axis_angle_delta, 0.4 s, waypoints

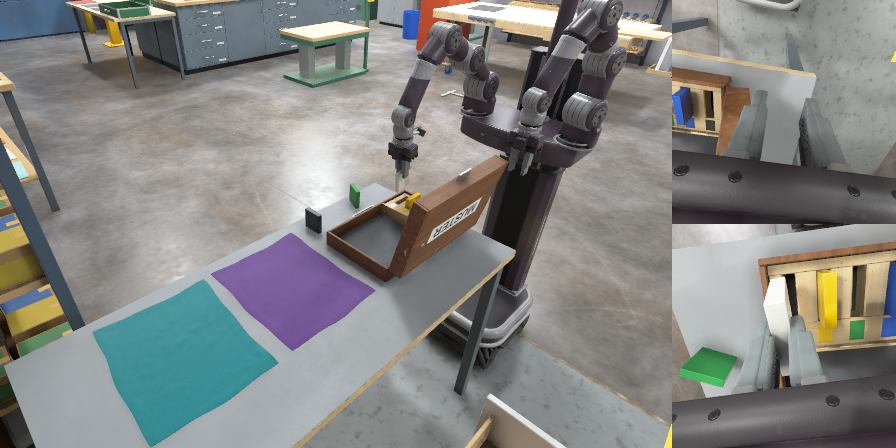R 436 -227 162, -15 -1 -99, -8 100 0, 15. L 286 117 260, 0 1 -100, 0 100 1, 32. Base. Camera 1581 613 893, -57 -59 -57, -73 69 1

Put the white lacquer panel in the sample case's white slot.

right position: 0.0 0.6 -2.8; rotation: -0.04 0.28 -0.96 4.1; gripper: 0.0
left position: 0.0 0.0 0.0
base: 0.0 0.0 0.0
